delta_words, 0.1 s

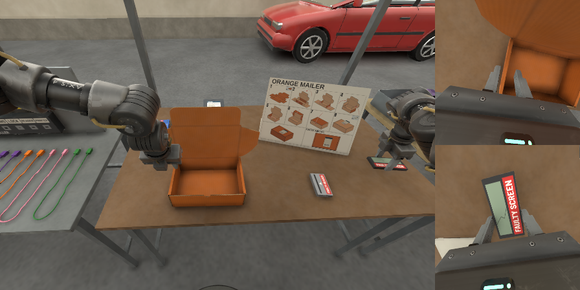R 675 550 464, 17 99 -2, -9 0 -100, 58. L -164 472 382, -1 94 34, 100 0 2, 30. Base. Camera 618, 0 70 71, 100 0 0

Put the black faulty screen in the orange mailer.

R left 11 up 48 near 2 tipaway 0 close 5 L right 0 B500500500
